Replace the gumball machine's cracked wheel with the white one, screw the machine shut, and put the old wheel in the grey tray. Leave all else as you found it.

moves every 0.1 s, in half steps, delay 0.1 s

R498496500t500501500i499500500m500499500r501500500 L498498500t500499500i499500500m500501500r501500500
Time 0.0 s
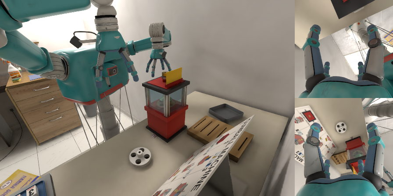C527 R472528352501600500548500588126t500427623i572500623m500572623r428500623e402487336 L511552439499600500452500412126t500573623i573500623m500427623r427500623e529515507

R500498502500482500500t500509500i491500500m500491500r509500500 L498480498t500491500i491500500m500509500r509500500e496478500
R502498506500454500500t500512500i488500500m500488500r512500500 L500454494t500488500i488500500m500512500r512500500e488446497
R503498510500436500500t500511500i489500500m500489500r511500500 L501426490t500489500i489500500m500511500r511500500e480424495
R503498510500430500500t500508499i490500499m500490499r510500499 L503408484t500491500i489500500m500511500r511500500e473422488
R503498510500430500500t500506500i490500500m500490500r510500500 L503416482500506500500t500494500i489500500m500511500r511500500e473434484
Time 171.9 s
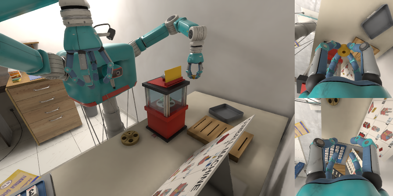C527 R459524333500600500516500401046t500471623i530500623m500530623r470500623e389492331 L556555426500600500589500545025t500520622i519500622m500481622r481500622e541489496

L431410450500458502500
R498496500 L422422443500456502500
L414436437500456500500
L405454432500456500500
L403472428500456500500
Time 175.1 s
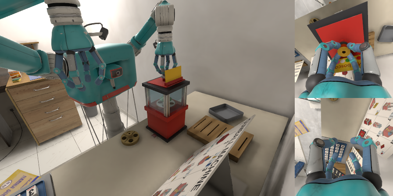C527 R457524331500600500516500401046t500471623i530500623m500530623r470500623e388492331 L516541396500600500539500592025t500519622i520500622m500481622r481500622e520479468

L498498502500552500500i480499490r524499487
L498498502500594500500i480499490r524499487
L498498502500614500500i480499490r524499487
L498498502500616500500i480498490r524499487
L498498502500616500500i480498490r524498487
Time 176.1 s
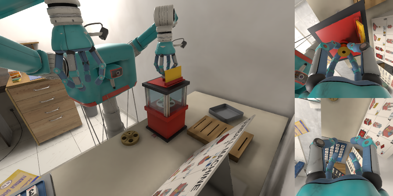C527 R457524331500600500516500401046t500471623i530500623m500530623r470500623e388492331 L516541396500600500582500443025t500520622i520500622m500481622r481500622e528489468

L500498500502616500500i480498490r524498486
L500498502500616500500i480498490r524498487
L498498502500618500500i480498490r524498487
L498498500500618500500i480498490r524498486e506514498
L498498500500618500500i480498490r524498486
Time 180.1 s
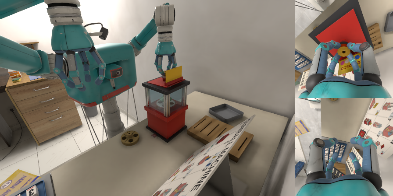C527 R457524331500600500516500401046t500471623i530500623m500530623r470500623e388492331 L516541396500600500549500587025t500520622i520500622m500481622r481500622e522481468

L498494502500440500500i480498490m501525485r523498487e470468500
L498494502500462500500i480498490m501525485r523498487e464464500
L496492502i480498490m501525485r523498487
Li480498490m501525485r523498487e488490501
L500494502i480498490m501525485r523498487
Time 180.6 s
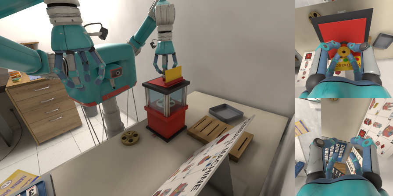C527 R457524331500600500516500401046t500471623i530500623m500530623r470500623e388492331 L516541396499600500522500598025t500520622i520500622m500481622r481500622e517476468

Li480498490m501525485r523498487
Li480498490m501525485r523498487
Li480498490m501525485r523498487
Li480498490m501525485r523498487
R500498504 L498494502i480498489m501525485r523498487
R515498521 L496482502i480497489m501525485r523498487
R535500542 L498466502i480497490m501525485r523498487
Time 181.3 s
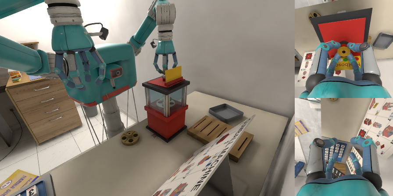C527 R457524331500600500516500401046t500471623i530500623m500530623r470500623e388492331 L516540396499600500523500597025t500520622i520500622m500481622r481500622e516475468

R556500565500502500500 L507448510498502500500i480497490m501525485r523498487
R571502580 L519440521498506500500i480497490m502525485r523498487
R580504587e582484523 L545460543500514500500i480497490m502525485r523498487
R580504589500502500500 L566488564502522500500i480497489m502525485r523498487
R580504591 L579504575500526500500i480497489m502525485r523498487
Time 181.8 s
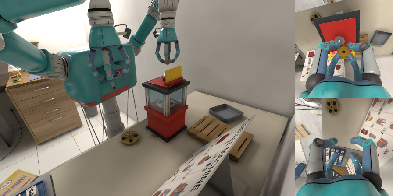C527 R475526350500600500515500401046t500471623i530500623m500530623r470500623e409488336 L523530402500600500530500595025t500520622i520500622m500481622r481500622e520472477

R580504589500502498500 L581506575500526500500i480497489m502525485r523498487e543502569
R580504589500502498500 L579506575500526498500i480497490m502525485r523497487
R578502587 L577506575500526498500i480497490m502525485r523497487
R578504589500502500500 L577506573500524500500i480497490m502525485r523497487
R578504589500504500500e581498575 L572504567502522500500i480497490m502525485r523497487
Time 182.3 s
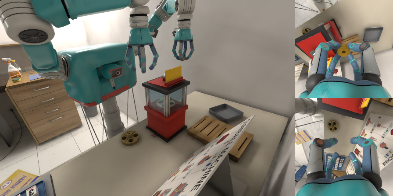C527 R497527374500600500513500401046t500471623i530500623m500530623r470500623e433487350 L544532422500600499552501585025t500520622i520500622m500481622r481500622e531475495

R576504585 L553504551502518500500i480497489m502525485r523497487
R569502578500502498500 L532500534500512500500i480497489m502525485r523497487
R554500563 L515498517i480497490m502525485r523497487
R537500542 Li480497490m502525485r523497487
R517500521 L498496500502500498500i480497490m502525485r523497487
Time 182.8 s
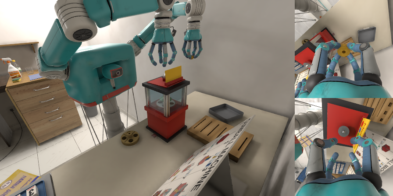C527 R515529394499600500511500401046t500471623i530500623m500530623r470500623e449489370 L556533432499600500562501579025t500520622i520500622m500481622r481500622e534477502

R502498506 Li480497490m502525485r523497487
Li480497489m502525485r523497487
Li480497489m502525485r523497487
Li480497489m502525485r523497487
Li480497489m502525485r523497487
Li480497489m502525485r523497487
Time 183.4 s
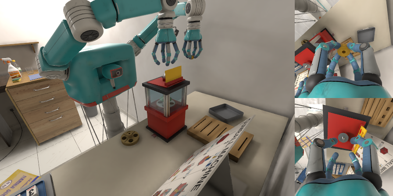C527 R516529395500600500511500401046t500471623i530500623m500530623r470500623e450489371 L555533432500600501562499579025t500520622i520500622m500481622r481500622e534477501

Li480497489m502525485r523497487
Li480497489m502525485r523497487
Li480497489m502525485r523497487
R498500502498500498500 Li480497489m502525485r523497487
R496516504496502496500 Li480497490m502525485r522497488
R495532508494504494500 Li480497490m502525485r522497488
R494542506494504494500 Li480497490m503525485r522497488
R496544502 Li480497490m503525485r522497488
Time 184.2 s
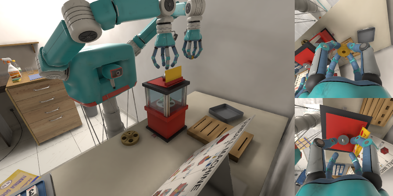C527 R516535396503600496509496400046t500471623i530500623m500530623r470500623e449490368 L555533432500600501562500579025t500520622i520500622m500481622r481500622e534477501

R498544500 Li480497489m503525485r522497487
R500542500 Li479497490m503525485r522497488
R500538500 Li479497490m503525485r522497488
R498530502 Li479497490m503525485r522497488
R498516502 Li479497489m503525485r522497488
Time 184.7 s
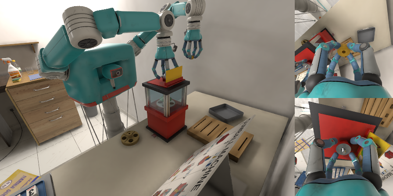C527 R516546396503600496508496400046t500471623i530500623m500530623r470500623e450495365 L555533432500600501562500579025t500520622i520500622m500481622r481500622e534477501

R498504500 Li479497489m503525485r522497488
Li479497489m503525485r522497488
Li479497489m503525485r522497488
Rt500503500i496500500m500496500r504500500 Li479497489m503525485r522497488
Rt500511500i488500500m500488500r512500500 Li479497489m503525485r522497488
Rt500511500m500488500 Li479497489m503525485r522497488
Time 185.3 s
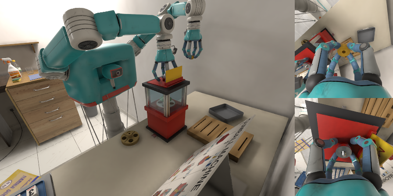C527 R516547396503600496508496400043t500472623i529500623m500528623r472500623e450495365 L555533432500600501562500579025t500520622i520500622m500481622r481500622e534477501

Rt500511500i488500500m500488500r512500500 Li479497489m503525485r522497488
Rt500503499i495500498m500495498r505500498 Li479497489m503525485r522497488
Rt500508495i487500493m500487493r512500493 Li479497489m503525485r522497488
Rt500515491i478500486m500478486r521500487 Li479497489m503525485r522497488
Rt500518490i475500484m500475484r524500485 Li479497489m503525485r522497488
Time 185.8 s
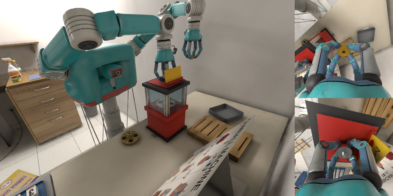C527 R516547396503600496509496400022t500482622i518500622m500517622r483500621e450495365 L555533432500600501562499579025t500520622i520500622m500481622r481500622e534477501

R498496502500500498500m500477485 L498496502498500500500i479497489m503525485r522497488
Ri476500486m500477486 Li479497489m503525485r522497488
Li479497488m503525484r522497488
Li479497488m503525484r522497488
Li479497489m503525485r522497488
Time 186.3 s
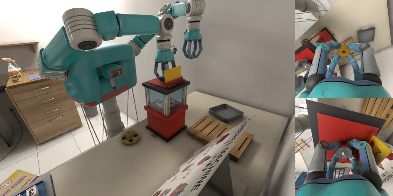C527 R516548396504600496509496400021t500482622i517500622m500516621r483500621e450495365 L555533432500600500562500579025t500520622i520500622m500481622r481500622e534477502

Li479497489m503525485r522497488
Li479497489m503525486r522497488
Li479497489m503525485r522497488
Li479497489m503525485r522498488
R498494502 Li479497489m503525485r522498488
Li479498489m503525485r522498488
Li479498489m503525485r522498488
Lt501483491i479498489m503525485r522498488
Li479498489m503525485r522498488
Li479498489m503525485r522498488
R498494502 Li479498489m503525485r522498489
R498492502500500502500t500517490i477499486r522499487 Li479498489m503525485r522498489
R498490502502498504500 Li479498489m503525485r522498488
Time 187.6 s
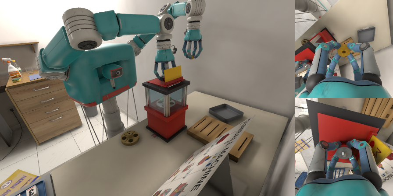C527 R516547396504600496509496400021t500482622i517500622m500516621r483500621e450495365 L555533432500600500562500579025t500520622i520500622m500481622r481500622e534477502

R500490502506496506500 Li479498489m503525485r522498488
R500492500506496504500 Li479498489m503525485r522498488
R498494502504498502500 Li479498489m503525485r522498488
Li479498489m503525485r522498488
Li479498489m503525485r522498488
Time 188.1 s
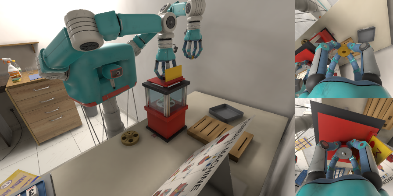C527 R516546396500600500511500401021t500483622i517500622m500516622r483500621e451496365 L555533432500600500562500579025t500520622i520500622m500481622r481500622e534477502

Li479498489m503525485r522498488
Li479498489m503525485r522498488
Li479498489m503525485r522498488
Li479498489m503525485r522498488
Ri476499486r522499487 Li479498489m504525485r522498488
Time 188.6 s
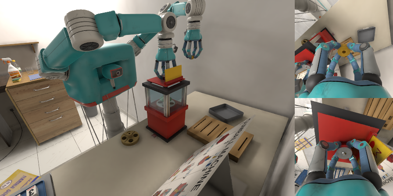C527 R516546396500600500511500401021t500483622i517500622m500516622r483500621e451496365 L555533432500600500562500579025t500520622i520500622m500481622r481500622e534477502

R498496502498498500500 Li479498489m504525485r522498488
R498498502498494500500i476499486r522499487 Li479498489m504525485r522498488
R498500502498494500500i477499486r522499487 Li479498489m504525485r522498488
Ri477499486r522499487 Li479498489m504525485r522498488
Ri477499486r522499487 Li479498489m504525485r522498488
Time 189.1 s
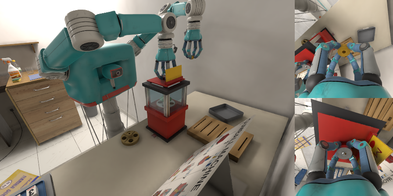C527 R516546396500600499514499401021t500483622i517500622m500516621r483500621e451496365 L555533432500600500562500579025t500520622i520500622m500481622r481500622e534477502

Ri477499485r522499487 Li479498489m504525485r522498488
Ri477499485r522499487 Li479498489m504525485r522498488
Ri477499485r522499487 Li479498489m504525485r522498488
Ri477499486r522499487 Li479498489m504525485r522498488
Ri477499486r522499487 Li479498489m504525485r522498488
Ri477499486r522499487 Li479498489m504525485r522498488
Ri477499486r522499487 Li479498489m504525485r522498488
R498498502i477499486r522498487 Li479498489m504525485r522498488
R498502502i477498486r522498487 Li479498489m504525485r522498488
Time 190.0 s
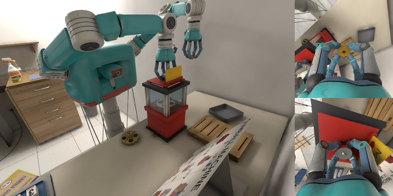C527 R516547396500600499514499401021t500483622i517500621m500516621r483500621e451496365 L555533432500600500562500579025t500520622i520500622m500481622r481500622e534477502

R498504502i477498486r522498487 Li479498489m504525485r522498488
R498506502i477498486r522498487 Li479498489m504525485r522498488
R498506502i477498486r522498487 Li479498489m504525485r522498488
Ri477498486r522498487 Lt501483491i479498489m504525485r522498488
Ri477498486r522498487 Lt501483491i479498489m504525486r522498488
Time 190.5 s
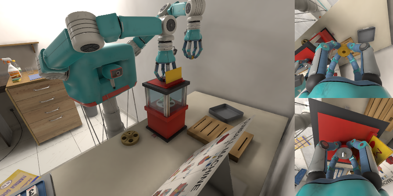C527 R516549396500600499514499401021t500483622i517500621m500516622r483500621e451497365 L555533432500600500562500579025t500520622i520500622m500481622r481500622e534477502

Ri477498486r522498487 Lt501483491i479498489m504525486r522498488
Ri477498486r522498487 Lt501483491i479498489m504525486r522498488
Ri477498486r522498487 Li479498489m504525485r522498488
R498498502t500509495i488499494m500488494r512499494 Li479498489m504525485r522498488
Rt500501500i499500500m500499500r501500500 Li479498489m504525485r522498488
Rt500498500i501500500m500501500r499500500 Li479498489m504525485r522498488
Rt500497500i502500500m500502500r497500500 Li479498489m504525485r522498488
Rt500496500i503500500m500503500r497500500 Lt501484491i479498489m504525485r522498488
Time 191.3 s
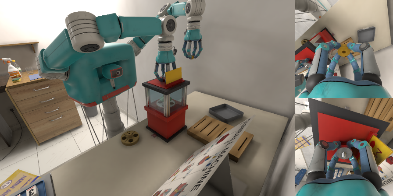C527 R516549396500600499514499401024t500481622i519500622m500518622r482500622e451497365 L555533432500600500562500579025t500520622i520500622m500481622r481500622e534477502

Rt500493500i507500500m500508500r493500500 Lt501484491i479498489m504525485r522498488
Rt500491501i509500501m500510501r492500501 Li479498489m504525485r522498488
Rt500491501i510500501m500508501 Lt501484491i479498488m504525485r522498487
Rt500492502i509500501m500505501 Lt501484491i478498488m504525485r522498487
Rm500504501 Lt501484491i478498488m504525485r522498488
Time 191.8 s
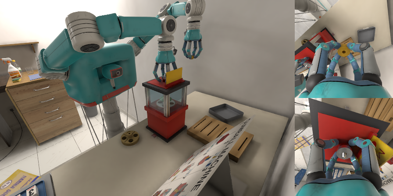C527 R516549396500600499514499401040t500473622i526500622m500526622r474500622e451497365 L555533432500600500562500579025t500520622i520500622m500481622r481500622e534477502

R500500500500508500500t500498501i503500501m500502501r498500501 Lt501484491i478498488m504525485r522498488
R500500500500522500500t500505499i490500498m500490497r509500498 Lt501484491i478498488m504525485r522498488
R498498500500532500500t500513495i479500493m500480492r519500492e498490504 Li478498488m504525485r522498488
R498496500502532500500t500519492i473500488m500474487r526500487 Lt501484492i478498489m504525485r522498488
R498488500500524500500t500497501i505500502m500508502r492500502 Lt501484492i478498489m504525485r522498488
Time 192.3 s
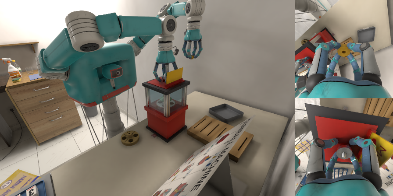C527 R516549396500600499501499400033t500475622i523500621m500521621r479500621e451496365 L555533432500600500562500579025t500520622i520500622m500481622r481500622e534477502

R498474502t500491504i511500504m500513504r487500504 Lt501484492i478498488m504525485r522498488
R498464504t500490505i513500505m500515505r485500505 Lt501484492i478498488m504525485r522498488
R498462502t500495502i508500502m500508502r491500502 Lt501484491i478498488m504525485r521498488
R498452500t500499500i502500500m500502500r499500500 Lt501484491i478498488m504525485r521498488
R500434500t500501499i499500499m500498499 Lt501484491i478498488m504525485r521498488
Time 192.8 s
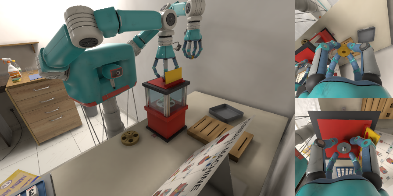C527 R516543396500600500490500400046t500471624i530500624m500530624r469500624e450493367 L555533432500600500562500579025t500520622i520500622m500481622r481500622e534477502

R492426493m500498500 L488496493500498500500t501484492i478498488m504525485r521498488
R475430480i499500500r502500500 L471496478500494500500t501484492i478498488m504525485r521498488
R453448453i499500500 L447494457500488500500t501484492i478498488m504525485r521498488
R433472428 L428494436500484500500t501484492i478498488m504525485r521498488
R420490413 L417494425500482500500t501484492i478498488m504525485r521498488
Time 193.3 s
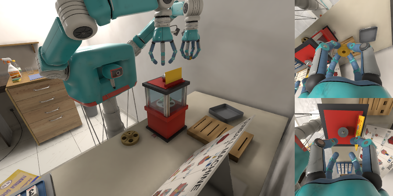C527 R512526391500600499491499400044t500472623i529500623m500528623r471500623e445486365 L550533427500600500558500582025t500520622i520500622m500481622r481500622e532476498

R416496411e415492419 L413494423500480500500t501484492i478498488m504525485r521498488
R416494413e411494430 L413494425500480500500t501484492i478498488m504525485r521498488
R416494415e412502438 L413494425498480500500t501484492i478498488m504525485r521498488
R416494413e412508444 L417496427498480500500t501484492i478498488m504525485r521498489
R416494411502500502500e413510451 L426500435500482500500t501484492i478498488m504525485r521498489
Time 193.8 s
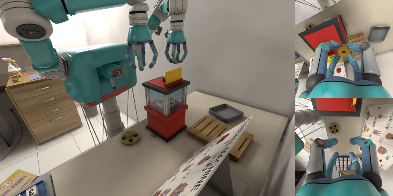C527 R488525365501600499490499400043t500472623i528500623m500528623r472500623e418485342 L525532404500600500540500592025t500520622i520500622m500481622r481500622e520473475

R418494413e411512460 L445510453500486500500t501484492i478498488m504525485r521498489
R418494415e414514467 L471524478t501484492i478498488m504525485r521498488
R421492417e416514473 L490526495t501484492i478498488m504525485r521498488
R423492417 Lt501484492i478498488m504525485r521498488
R431494428 Lt501484492i478498488m504525485r521498489
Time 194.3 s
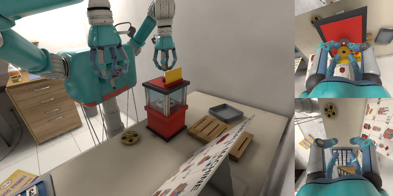C527 R466524341500600501490501400043t500472623i528500623m500528623r472500623e395489333 L516537396500600500533500594025t500520622i520500622m500481622r481500622e516475468

R449496449 Lt501484492i478498488m504525485r521498489
R470496472 L500498502t501484492i478498488m504525485r521498489
R489496489 Lt501484492i478498488m504525485r521498489
Lt501484492i478498488m504525485r521498489
Lt501484492i478498488m504525485r521498489
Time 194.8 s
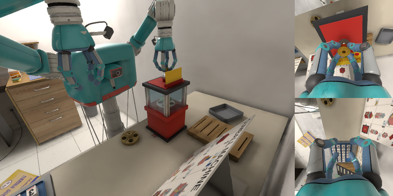C527 R457524331500600500491500400043t500472623i528500623m500528623r472500623e388491332 L516538396500600500533500594025t500520622i520500622m500481622r481500622e516475468

L498496502t501484492i478498488m504525485r521498489
L498498502t501484492i478498488m504525485r521498489
L500502502t501484492i478498488m504525485r521498489
L500506502t501484492i478498488m505525485r521498489
L500506502t501484492i477498488m505525485r521498489
L500506502t501484492i477498488m505525485r521498489
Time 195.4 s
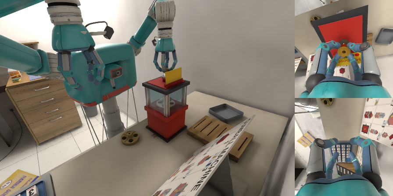C527 R457524331500600500490500400043t500472623i528500623m500528623r472500623e388491332 L516539396500600500533500594025t500520622i520500622m500481622r481500622e516475468

L498506502t501484492i477498488m505525485r521498489
L498508502t501484492i478498488m505525485r521498489
L498508502t501484492i478498488m505525485r521498489
L498506502t501484492i478498488m505525485r521498489
L498506502t501484492i477498487m505525485r521498488
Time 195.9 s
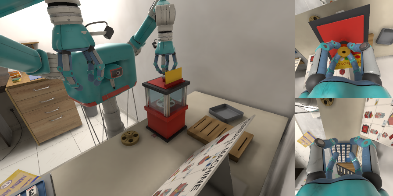C527 R457524331500600500490500400043t500472623i528500623m500528623r472500623e388491332 L516541396500600500533500594025t500520622i520500622m500481622r481500622e517476468

L498496502t501484492i478498488m505525485r521498488
Lt501484492i478498488m505525485r521498488
Lt501484492i478498488m505525486r522498488
Lt501484492i478498488m505525485r521498488
Lt501484492i478498488m505525485r521498488
Lt501484492i478498488m505525485r521498488
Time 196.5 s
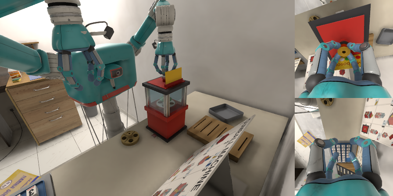C527 R457524331500600500490500400043t500472623i528500623m500528623r472500623e388491332 L516541396500600500533500594025t500520622i519500622m500481622r481500622e517476468

L498496502500510500500t501484492i478498488m505525485r521498488
L500496502500552500500t501484492i478498488m505525485r521498488
L500498502500596500500t501484492i478498488m505525485r521498488
L500498504500616500500t501484492i478498488m505525485r521498488
L500498502500618498500t501484492i478498488m505525485r521498489
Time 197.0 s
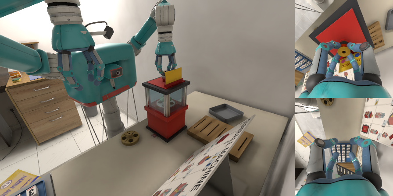C527 R457524331500600500490500400043t500472623i528500623m500528623r472500623e388491332 L516541396499600500580500561025t500520622i519500622m500481622r481500622e521479468

L500498502500618498500t501484492i478498488m505524486r521498488
L500498502500618500500t501484492i478498488m505525486r521498489
L500498502500618500500t501484492i478498488m505525485r522498488
L500498502500618500500t501484492i478498488m505525485r521498488
L500498502500618500500t501484492i478498488m505525485r521498488
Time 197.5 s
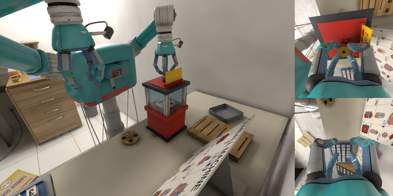C527 R457524331500600500490500400043t500472623i528500623m500528623r472500623e388491332 L516542396500600500590500457025t500520622i519500622m500481622r481500622e527486468

L500498502500618500500t501484492i478498488m505525485r522498488
L500498502500618498500t501484492i478498488m505525485r522498488
L500498502500618498500t501484492i478498488m505525485r522498488e508514497
L500498502502618500500t501484492i478498488m505525485r522498488
L500498500502618500500t501484492i478498488m505525485r522498488
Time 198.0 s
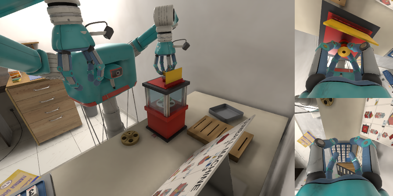C527 R457524331500600500490500400043t500472623i528500623m500528623r472500623e388491332 L516542396500600500514500401025t500520622i519500622m500481622r481500622e529490467

L500498500500618500500t501484492i478498488m505525485r522498488
L500498502500618500500t501484492i478498488m505525485r522498488
L500498500500618500500t501484492i478498488m505525485r522498488
L500498500500618500500t501484492i478498488m505525485r522498488
L500498500500618500500t501484492i478498488m505525485r522498488
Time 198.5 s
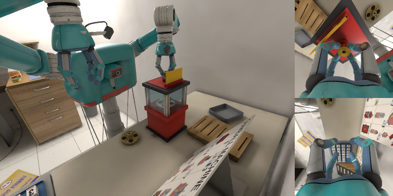C527 R457524331500600500490500400043t500472623i528500623m500528623r472500623e388491332 L516542396500600500413500451025t500520622i519500622m500481622r481500622e532497466

L498498500500618500500t501484492i478498488m505525485r522498488
L498498500500618500500t501484491i478498488m505525485r521498488
L498498502500620500500t501484492i478498488m505525485r522498488e504510500
L498498502502620500500t501484492i478498488m505525485r521498488
L498498502502618498500t501484492i478498488m505525485r521498488
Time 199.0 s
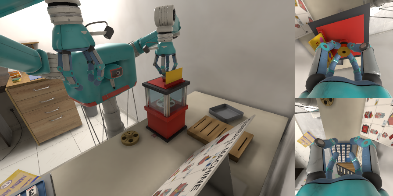C527 R457524331500600500490500400043t500472623i528500623m500528623r472500623e388491332 L516542396500600500417500555025t500520622i520500622m500481622r481500622e533501465

L498498502500618500500t501484492i478498488m505525485r521498488
L498498502500608500500t501484492i478498488m505525485r521498488
L498498502500566500500t501484492i478498488m505525486r521498489
Li478498488m505525485r521498488
Lt501484492i478498488m505525486r521498489
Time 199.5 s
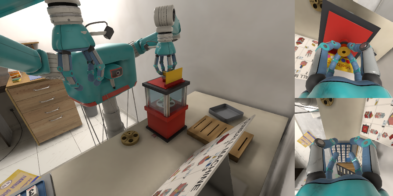C527 R457524331500600500490500400043t500472623i528500623m500528623r472500623e388491332 L516542396500600500474500597025t500520622i520500622m500481622r481500622e534504465

L498498502500500500500t501484492i478498488m505525486r521498489
Lt501489495i484498493m502518491r515498493
Lt500497499i495499498m501506498r505499498
Lt500501500i501500500m500499500r499500500
Lt500502500i502500500m500498500r498500500
Lt500503500i503500500m500497500r497500500
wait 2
Lm500498500r498500500
L498494502500490500500t500501500i502500500m500498500r498500500
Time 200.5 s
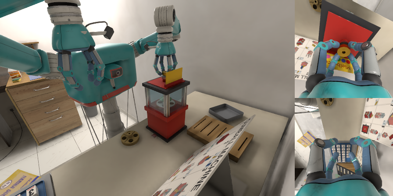C527 R457524331500600500490500400043t500472623i528500623m500528623r472500623e388491332 L516542396500600500474500597033t500524623i523500623m500477623r477500622e534504464

L498482500500448500500m500498500
L498472500500406500500t500502500m500498500
L498474500500388498500r499500500
L498482500500384498500r499500501
L498490500498384500500e494478506
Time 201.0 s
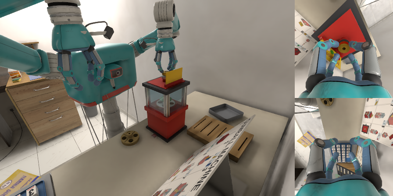C527 R457524331500600500490500400043t500472623i528500623m500528623r472500623e388491332 L516537396500600501413500550037t500526623i525500623m500475623r475500623e532499464

L500494502498384500500e497480508
L500496502498384500500
L498498502500384500500i501500501
L498498502500384500500
L498496502498384500500
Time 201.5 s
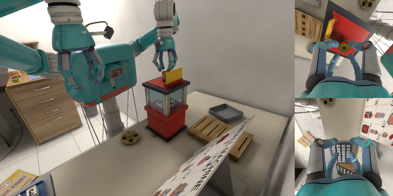C527 R457524331500600500490500400043t500472623i528500623m500528623r472500623e388491332 L516537396500600500410500457038t500526623i526500623m500475623r474500623e531495466

L498498502498384500500
L498498500500384500500e488476505
L498496500500384500500
L498496500500384500500
L498498502500384500500
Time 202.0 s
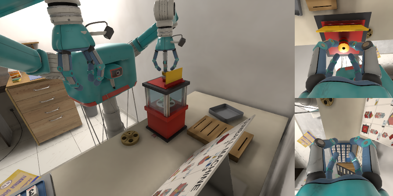C527 R457524331500600500490500400043t500472623i528500623m500528623r472500623e388491332 L516537395500600500495500400038t500526623i526500624m500475623r474500623e529490467

L498496502500384500500
L498496502498384500500
L498496502498384498500
L498498502500384500500
L498498500500384500500e480476501
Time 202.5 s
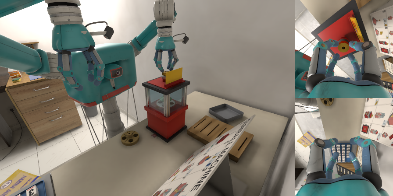C527 R457524331500600500490500400043t500472623i528500623m500528623r472500623e388491332 L516537396500600500591500458038t500526623i526500624m500475623r474500623e525484468

L498498500500384500500
L498498502500384500500
L498502502500384500500
L498508502500384500500
L498516500500386500500
